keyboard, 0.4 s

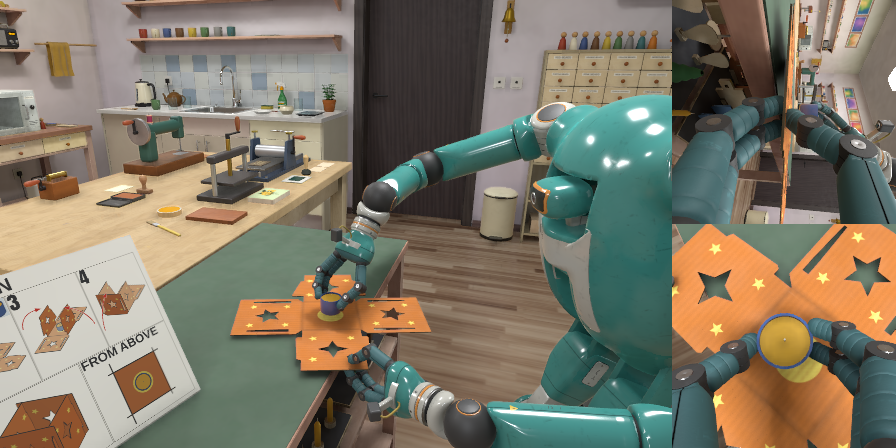R -8 466 868, -43 79 -43, -71 -1 70, 38, tips 0 -28 146, 12 27 146, -12 28 146. L 32 509 705, -66 10 74, -2 -99 11, 0, tips 0 7 144, 12 -5 146, -12 -5 146. Base. Camera 1319, 0 33 94, 100 0 0

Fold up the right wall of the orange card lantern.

R> x15 L> a17 r19 k13 e6 l1
